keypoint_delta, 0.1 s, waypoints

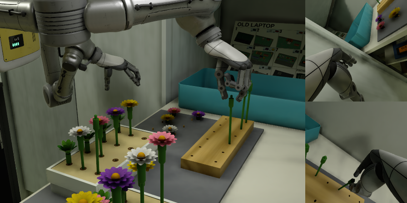R 202 284 834, 0 100 0, 87 0 -50, 9, tips 16 32 134, 16 69 136, 7 47 80, -11 44 71. L -123 388 1270, 18 92 34, -98 21 -4, 104, tips 9 10 133, 25 -112 135, 6 -113 135, -11 -113 131. Base. Camera 459, 0 34 94, 100 1 0

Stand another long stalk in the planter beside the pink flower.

R500514500503499497495499502t500500500i500500500m500500500r500500500 L500500500500500502500501499 B500500500
